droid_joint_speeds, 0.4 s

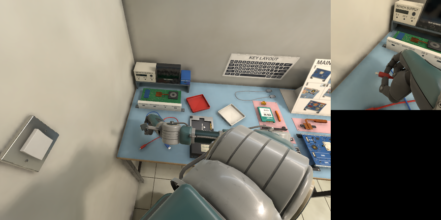R joints -16 47 -23 119 -8 -48 105, 431 -211 59, 36 41 -84, 78 -62 3, 1, tips 18 34 106, 19 56 109, 6 45 65, -10 42 58, -22 41 52. Torso joints 809. Base. Head -42 55. Camera 104 -53 720, 42 -38 -82, -67 -74 0

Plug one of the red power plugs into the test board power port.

[-0.04, -0.37, 0.15, 0.07, -0.33, -0.60, 0.26, 1.00, -0.003, -0.002, 0.002, -0.002, 0.002, 0.002, 0.000, -0.003, 0.005, -0.001, -0.001, 0.004, 0.002, 0.000, 0.003, -0.002, 0.000, 0.000, 0.000, 0.00, 0.00]
